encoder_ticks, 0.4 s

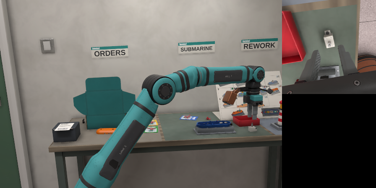R joints 82 35 58 0 86 -163, 190 -927 882, 0 0 -100, -99 16 0, 36. Base. Camera -933 0 1310, 94 -27 -20, -29 -96 -5
2982,2449,2709,2048,3029,194,36,0,0,2048

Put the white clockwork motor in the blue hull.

2983,2454,2707,2047,3028,188,36,0,0,2048
